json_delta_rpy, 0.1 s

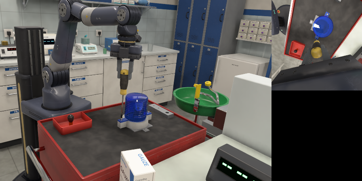R 549 -36 1115, -1 0 -100, 91 42 -1, 31. Camera 1087 -727 1358, -54 78 -33, 81 59 7

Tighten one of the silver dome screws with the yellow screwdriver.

{"arm": {"position": {"x": -0.7, "y": -0.7, "z": 0.1}, "rotation": {"roll": 0.0, "pitch": 0.0, "yaw": 12.2}, "grip": 0.20}}
